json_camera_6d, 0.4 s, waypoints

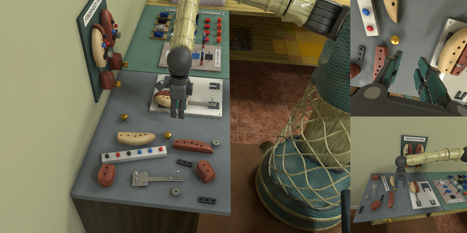R 13 -25 1203, -1 69 72, 17 -71 69, 38. Base. Camera 953, 2 -70 -71
{"arm": {"position": [0.013, -0.025, 1.203], "rotation": [-0.985, -0.129, 0.111, 0.171, -0.708, 0.685], "gripper": 0.038}, "base": [0.000, 0.000, 0.000]}

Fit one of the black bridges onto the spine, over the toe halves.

{"arm": {"position": [0.036, 0.115, 1.124], "rotation": [-0.979, -0.154, 0.135, 0.204, -0.700, 0.684], "gripper": 0.038}, "base": [0.000, 0.000, 0.001]}
